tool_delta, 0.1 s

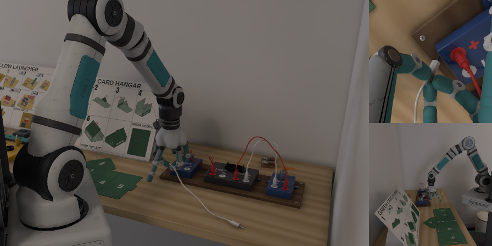R -29 562 1168, 3 100 7, 93 0 -37, 6, tips 0 -12 133, 100 -33 140, 6 8 131, -7 9 133, -101 -32 140. Base. Camera 617, 1 33 94, 100 -3 0

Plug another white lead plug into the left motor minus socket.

R507501496500506500494t500507495i500500500m497496497r505495495l500500500 B500500500
